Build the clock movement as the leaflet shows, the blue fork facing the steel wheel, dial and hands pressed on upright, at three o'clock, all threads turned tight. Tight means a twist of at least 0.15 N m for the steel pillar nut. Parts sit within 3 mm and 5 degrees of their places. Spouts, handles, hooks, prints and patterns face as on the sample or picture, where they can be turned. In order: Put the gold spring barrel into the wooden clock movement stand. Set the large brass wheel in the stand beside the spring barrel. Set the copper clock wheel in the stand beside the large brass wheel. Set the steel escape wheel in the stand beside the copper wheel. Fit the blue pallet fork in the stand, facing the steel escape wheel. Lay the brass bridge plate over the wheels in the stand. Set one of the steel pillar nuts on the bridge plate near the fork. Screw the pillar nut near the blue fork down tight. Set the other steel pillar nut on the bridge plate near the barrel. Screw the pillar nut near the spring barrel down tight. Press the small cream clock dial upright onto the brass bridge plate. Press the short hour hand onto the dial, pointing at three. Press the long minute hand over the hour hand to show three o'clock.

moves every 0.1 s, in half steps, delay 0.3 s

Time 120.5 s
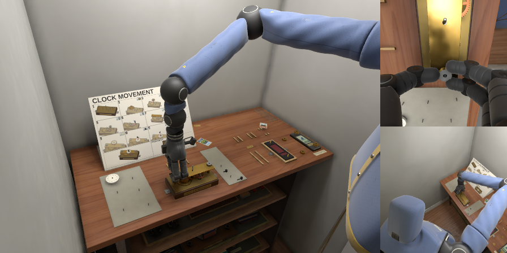C532 R489672437500600500537500407008t500483658i515512659m485514660e559539502

Rt500499500i500501500m500501500
Rt500498500i500502500m500502500
Rt500497500i500504500m500503500
Rt500496500i500504500m500504500
Rt500498500i500504501
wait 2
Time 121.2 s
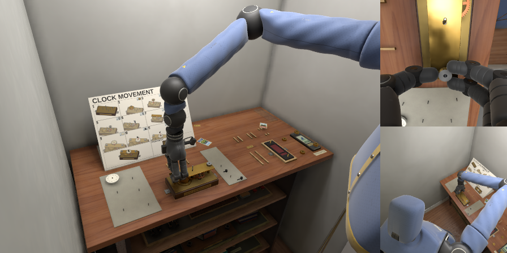C532 R489672437500600500537500407014t500480658i515515659m485517660e559539502

R501490497
R501482497
R503478496i500502500
R505480493
R505486488
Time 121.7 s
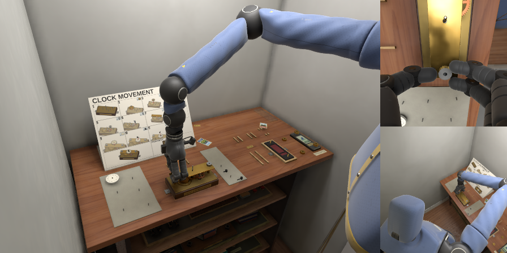C532 R489671436500600500538500407018t500478658i515518660m485520660e559539502

R507494483
R507502483
R506506486
R502508492
R502510495
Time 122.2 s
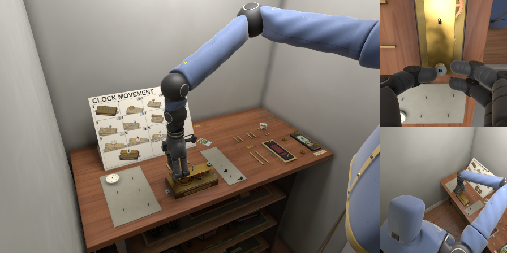C532 R490668434500600500538500407019t500478658i515520660m485520660e559537502

Rt500500501
R503508496
Rt500500502
Rt500500503
Rt500499503
R513506500
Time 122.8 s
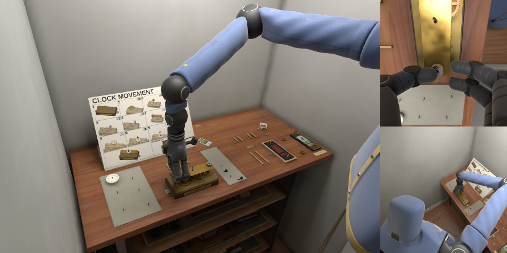C532 R490669433500600501538501407018t500479657i515520660m485520660e559538501

R524506503t500499504
R526508493
R519508476t500497504
R505508466
R488508468t500497504e479510482
R474508480t500496504e479506482
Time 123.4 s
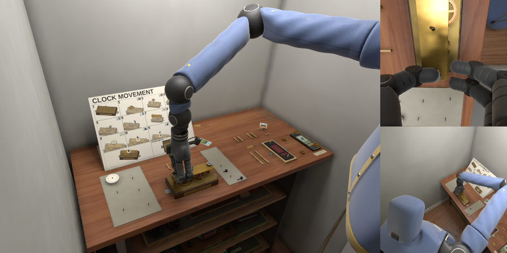C532 R493669433499600501538501408017t500480657i515520660m485520660e560538503

R470508495
R474508511t500495505
R485508524
R503506530t500494505
R519506531t500492505
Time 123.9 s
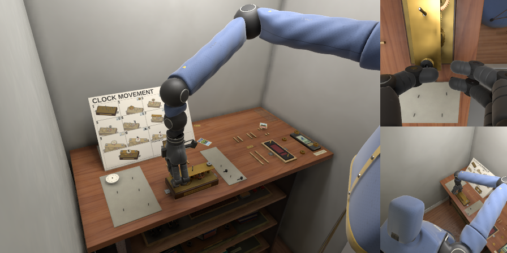C532 R489669429500600501538501407017t500481658i515520660m485520660e556539499

R531508515t500492505
R537508501t500492505
R530508484
R519510472
R505510466
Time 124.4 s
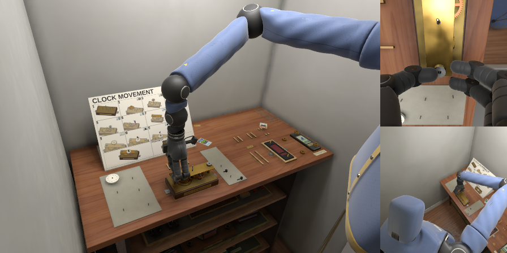C532 R491669434500600501538501408019t500479658i515520660m485520660e559538502

R491512466t500498504e478510480
R477512478t500499504
R471510493497500499500t500500504
R476510510
R485510524t500498504
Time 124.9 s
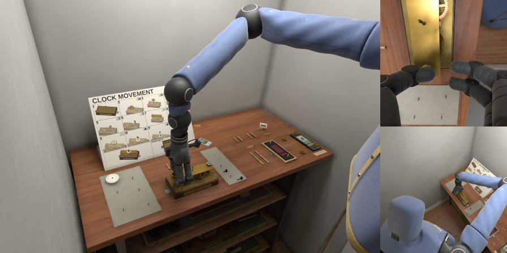C532 R492669429499600501538501407022t500475659i515520660m485520660e558539500

R502510529
R517508527
R531508515
R537510501t500494505
R532510483t500494504
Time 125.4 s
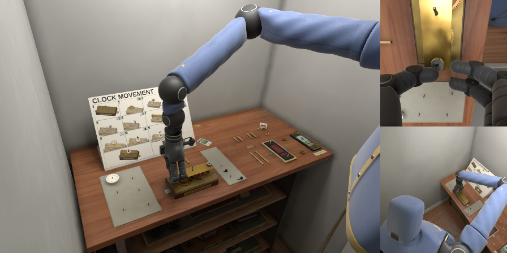C532 R488669433499600501538501407016t500481658i515520660m485520660e557539500

R521510471
R505510466
R489512467e476508481
R477512478
R469510494t500499504
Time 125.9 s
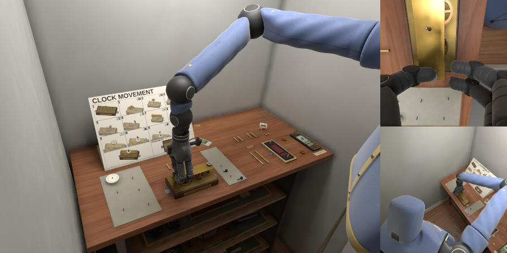C532 R494669431499600501538501407021t500476659i515520660m485520660e560539503

R474510511
R485510524
R503510530t500496504
R518508529t500494504
R531508515t500493505
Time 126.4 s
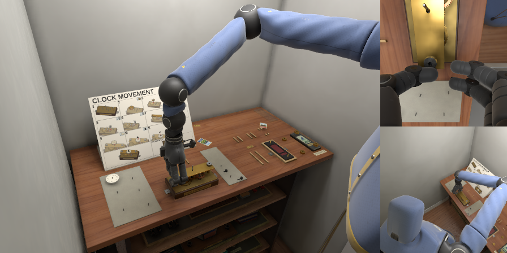C532 R488669430499600501538501407016t500481658i515520660m485520660e556539499

R537508501t500493504
R532510483
R521510471
R506510465t500496504
R489510467t500498504
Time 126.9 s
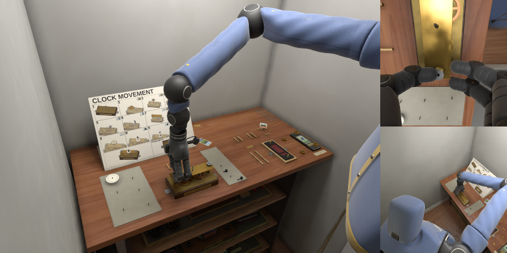C532 R492669434499600500538501407019t500478659i515520660m485520660e560538503

R475510479
R470510495t500499504e484506488
R476510510
R484510522t500498504
R502510529t500496504
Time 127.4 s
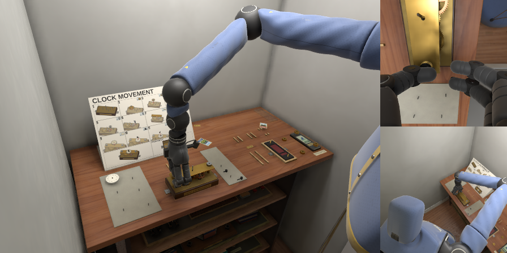C532 R490669429499600501538501407020t500477659i515520660m485520660e557540500

R517508527
R531508515t500493504
R537508501
R532508483t500494504
R521510471
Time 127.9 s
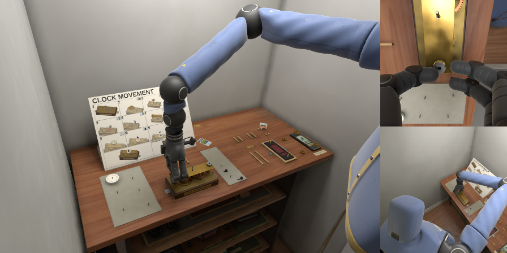C532 R489670434499600500538501407017t500480658i515520660m485520660e558539501

R505510466
R488510468t500498503
R476510481t500499503
R470510495e484504486
R476510510t500498503
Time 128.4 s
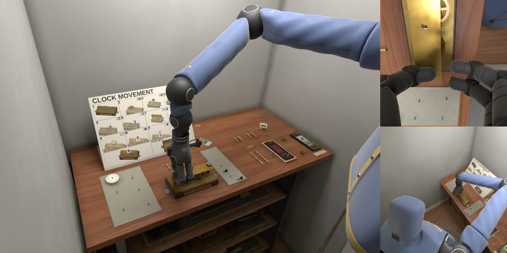C532 R493670430499600501538501407021t500476659i515520660m485520660e559539502

R484508522
R502508529t500497504
R515506528
R517506518
Rt500495504
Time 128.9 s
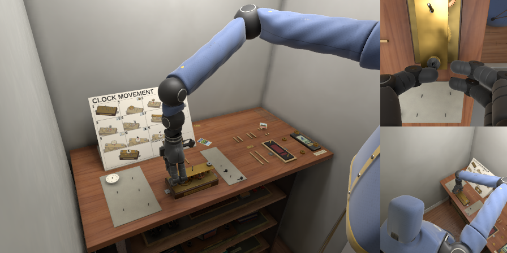C532 R487670431500600501538501407017t500480657i515520660m485520660e556539499

Rt500494504
hold
R505506497
R517506498t500494505
R529508496
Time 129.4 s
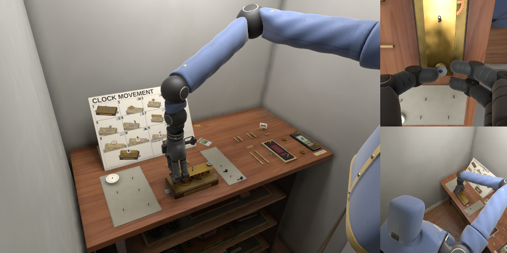C532 R489670435499600500538500407017t500480658i515520660m485520660e559539502

R530508484
R521508471t500495504
R505508466
R489510467t500498503
R475510479t500499503
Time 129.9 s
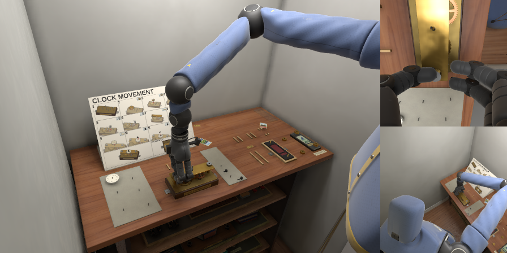C532 R493670433499600500538501407021t500477659i515520660m485520660e561539503

R470510495
R476508510t500499503
R484508522
R501508527e515502515
R514506526e519496519
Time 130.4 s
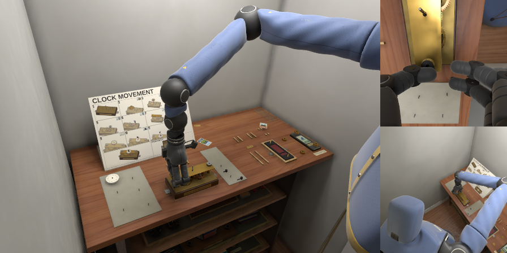C532 R489670429499600501538501407019t500478658i515520660m485520660e556540499

R517496518e518496517
R509490509
R500490504
R494494506t500499500
R495506503t500502498
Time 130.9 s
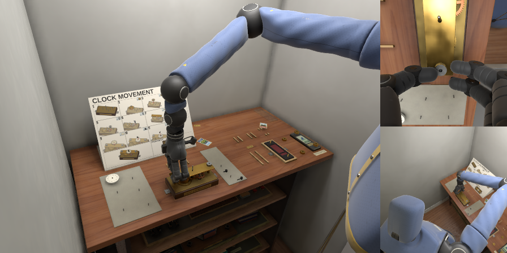C532 R489669435500600500538500407019t500478660i515520660m485520660e559538502

R498518501
R502520499t500502498
R501514497
R501506497
hold
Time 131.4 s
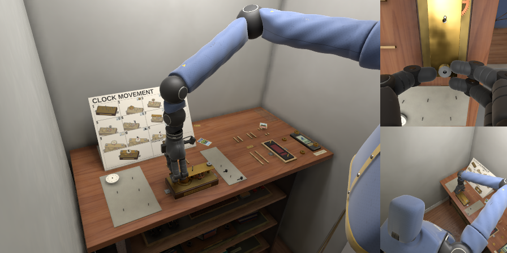C532 R489671436500600500538500407019t500478660i515520660m485520660e560539502

Rm500501500
hold
Rt500504500i500496500m500496500
hold
Rt500504500i500496500m500495500
Rt500498500i500500501m500496500
Ri500501500m500496500
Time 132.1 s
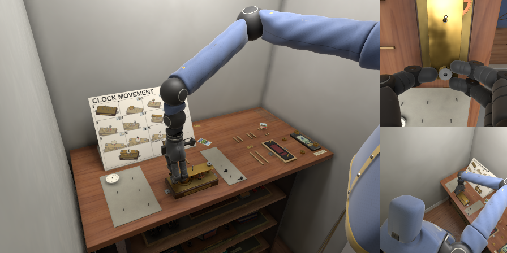C532 R489673436500600500538500407017t500480658i515519660m485519660e559540502

Rm500495500
Rt500503499i500498499m500498499
Rt500511495i500492496m500494496
Rt500517491i500487493m500489493
Rt500517490i500485492m500487492
R501498497500506500500m500486492
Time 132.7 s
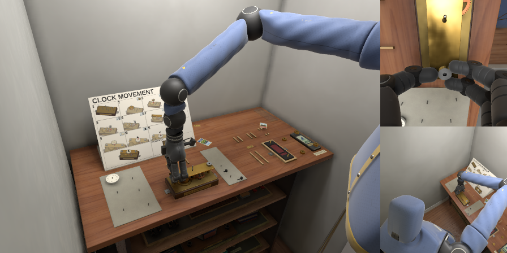C532 R489673436500600500538500407012t500480658i515517659m485512660e559540502

R501498497502534499500
R499498498503564501500
R499498498503580501500e507526505
R499496498503584501500
R499496498502586499500
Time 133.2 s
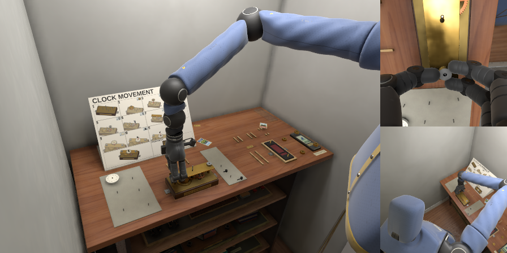C532 R489673436500600499528499404009t500483657i515516659m485513659e560542502

R499496498502586499500e507524505
R501496497503586501500
R501494497503584501500e496494497
R501494497502584499500e496486497
R499494498502580499500
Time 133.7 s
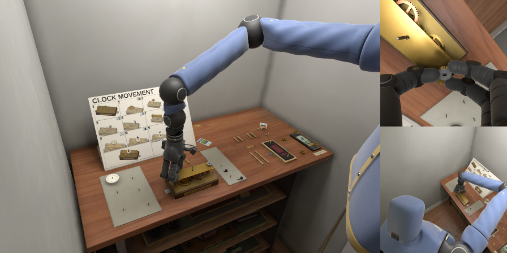C532 R489673437500600499455499411009t500483657i515515659m485513659e562548504

R499494498502552499500
hold
R499494498500504500500
hold
R499494498501508502500
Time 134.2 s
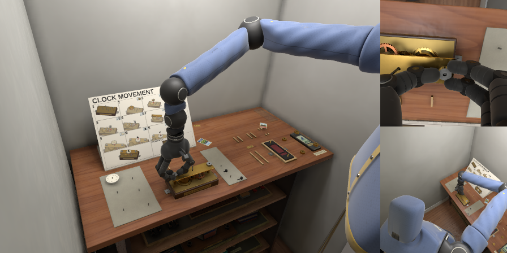C532 R489673436500600500410500457008t500483657i515515660m485512659e563549505

R499494498503536501500e496490497
R500494500502566499500e493480495
R502494499502584499500e496494497
R502496499502586499500
R502496499500588500500e506526503
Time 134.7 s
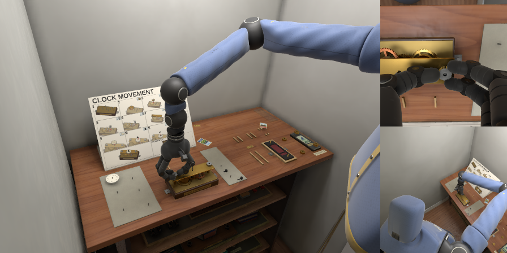C532 R490673436500600500405499468008t500483657i515515660m485512659e563549505

R500496500500582500500
R501498502500554500500t500516490i500490493
Ri500492495m500482490
hold
hold
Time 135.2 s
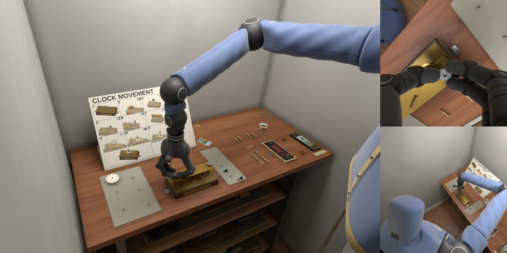C532 R489672436500600500409500541007t500484657i515510658m485515661e563551505

R502498504500496500500t500508496i500496498m500490495
R501498502500488500500t500500499i500499500m500499500
R502498504500472500500t500498500i500502500m500501500
R502498504500454500500t500497500i500503500m500503500e497488499
R502498504500430500500t500496500i500504500m500505500
